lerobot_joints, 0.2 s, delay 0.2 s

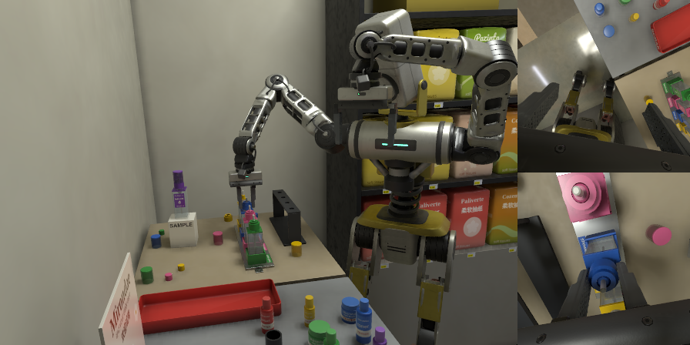R joints 24 131 -58 127 -71 50 142, 209 -475 955, 0 -1 -100, 64 -77 1, 34. L joints 138 6 -106 70 138 -98 61, 404 -10 1237, 0 0 -100, 0 -100 0, 110. Torso joints 421. Base. Camera 1290 244 1395, -83 -51 -24, -51 86 -5
{"right_j1.pos": 24.3, "right_j2.pos": 130.9, "right_j3.pos": -57.6, "right_j4.pos": 126.9, "right_j5.pos": -70.8, "right_j6.pos": 49.8, "right_j7.pos": 141.6, "right_grip.pos": 31, "left_j1.pos": 137.6, "left_j2.pos": 5.6, "left_j3.pos": -106.2, "left_j4.pos": 70.3, "left_j5.pos": 137.7, "left_j6.pos": -97.8, "left_j7.pos": 61.1, "left_grip.pos": 100, "t1.pos": 421.1, "forward.pos": 0.0, "left.pos": 0.0, "turn_left.pos": 0.0}

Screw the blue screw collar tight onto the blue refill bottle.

{"right_j1.pos": 20.5, "right_j2.pos": 132.1, "right_j3.pos": -56.0, "right_j4.pos": 126.5, "right_j5.pos": -68.2, "right_j6.pos": 47.5, "right_j7.pos": 162.0, "right_grip.pos": 23, "left_j1.pos": 137.6, "left_j2.pos": 5.6, "left_j3.pos": -106.2, "left_j4.pos": 70.3, "left_j5.pos": 137.7, "left_j6.pos": -97.8, "left_j7.pos": 61.1, "left_grip.pos": 100, "t1.pos": 421.2, "forward.pos": 0.0, "left.pos": 0.0, "turn_left.pos": 0.0}
